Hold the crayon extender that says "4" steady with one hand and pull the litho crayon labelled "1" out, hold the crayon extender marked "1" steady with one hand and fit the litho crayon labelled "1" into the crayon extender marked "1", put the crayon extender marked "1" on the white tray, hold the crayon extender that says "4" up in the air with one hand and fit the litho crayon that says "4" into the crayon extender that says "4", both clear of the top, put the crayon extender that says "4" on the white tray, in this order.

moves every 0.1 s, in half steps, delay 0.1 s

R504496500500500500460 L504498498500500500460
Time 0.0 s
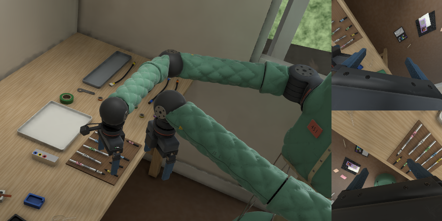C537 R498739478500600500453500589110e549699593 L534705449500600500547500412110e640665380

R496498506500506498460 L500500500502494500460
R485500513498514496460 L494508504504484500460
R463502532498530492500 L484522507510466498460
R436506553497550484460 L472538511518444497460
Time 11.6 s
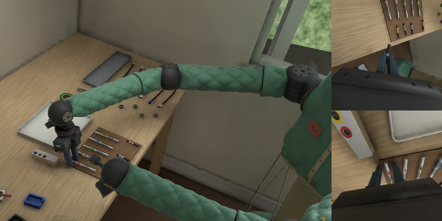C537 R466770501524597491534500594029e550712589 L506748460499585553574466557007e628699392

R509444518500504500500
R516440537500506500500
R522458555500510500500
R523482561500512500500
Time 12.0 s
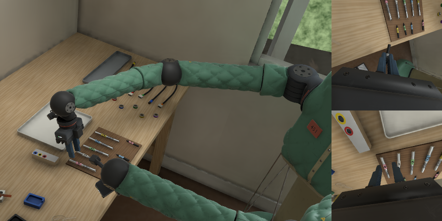C537 R467760505524597491536500593029e551709595 L506748460499585553574466557007e628699392

R518496545e503504524
R509498514500504498500
hold
L504496498
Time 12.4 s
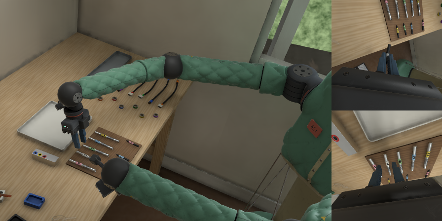C537 R470758513523597489541500591029e552708604 L506748460498585553574466558007e629699392

R502496500 L504496500
hold
R504496498
R504506500
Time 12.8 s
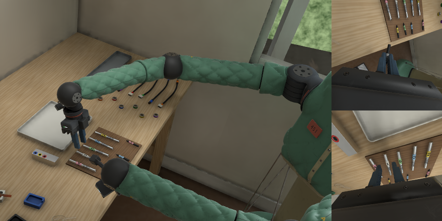C537 R470759513524597489542500591029e552708605 L506748460499585553574466557007e628699392

R502518500 L502496500
R502534500 L502496500
R502542500
R504540500
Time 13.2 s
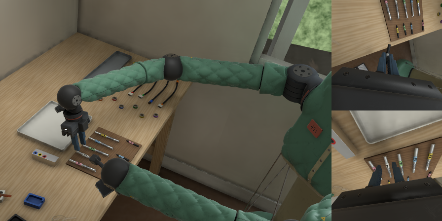C537 R470763513524597489541500591029e553710604 L506748460499585553574466557007e628699392

R504528500
hold
hold
hold
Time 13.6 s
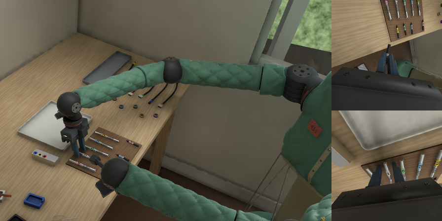C537 R470770514524596489541500591029e553713604 L506748460499585553574466557007e628699392

hold
hold
R502496502
hold
hold
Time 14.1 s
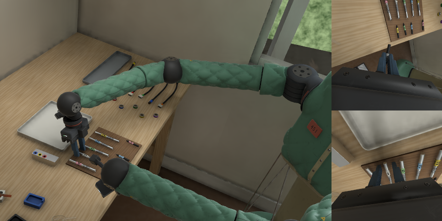C537 R470770514524597489541500591029e553713604 L506748460499585553574466557007e628699392

hold
R502496500500500502471
hold
R504496500500500500500
hold
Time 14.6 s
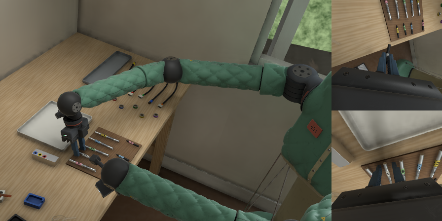C537 R470770514523597489541500591029e553713605 L506748460499585553574466557007e628699392

hold
hold
hold
hold
R502484498 L496502510
